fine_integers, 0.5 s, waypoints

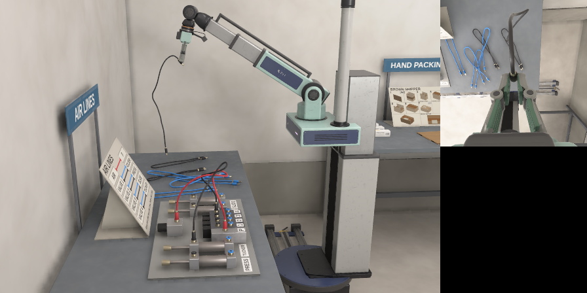R 692 -106 1369, 22 0 -98, 0 -100 0, 12. Base. Camera 632 2211 1591, -5 -96 -28, -100 6 -1
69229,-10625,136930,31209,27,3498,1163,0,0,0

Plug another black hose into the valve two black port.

69228,-10624,136945,31238,27,3414,17,2,18,2
